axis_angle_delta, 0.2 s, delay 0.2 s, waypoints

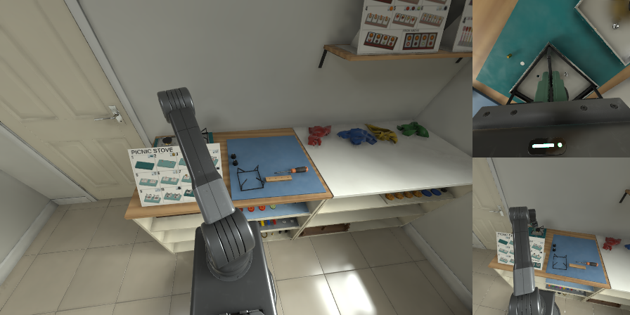R 740 189 107, 0 1 -100, 64 77 0, 4. Base. Head -6 46. Camera -87 -7 759, 69 -8 -72, -11 -99 0

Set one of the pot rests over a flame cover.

position: 0.0 0.0 -0.2; rotation: -0.67 -0.74 -0.01 0.1; gripper: 1.5
base: 0.0 0.0 0.0
